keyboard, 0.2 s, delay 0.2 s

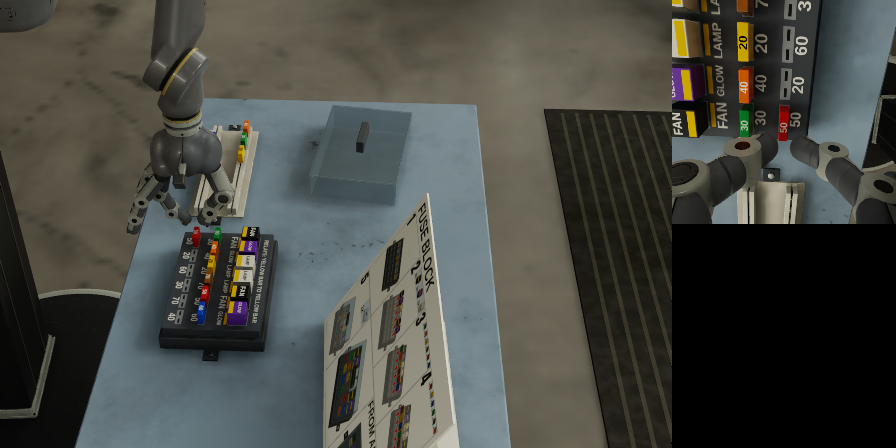R -239 1081 1324, 0 100 0, -100 0 4, 9, tips 0 -17 175, 30 96 176, 0 15 177, -30 97 175. Camera 2027, 0 64 77, 100 0 0

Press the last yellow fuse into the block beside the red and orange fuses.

> d10 r1 w46 z11 index 0 10 -7 ring 0 5 -4
